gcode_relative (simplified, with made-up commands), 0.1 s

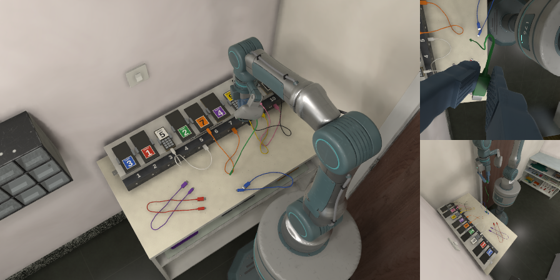R 385 -3 1351, -16 5 -99, -94 30 17, 14. Base. Camera -120 429 2403, 42 -24 -88, -55 -84 -3

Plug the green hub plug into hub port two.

G91 G1 X0.0 Y0.0 Z0.0 A0.0 B0.0 C0.0 S7.8
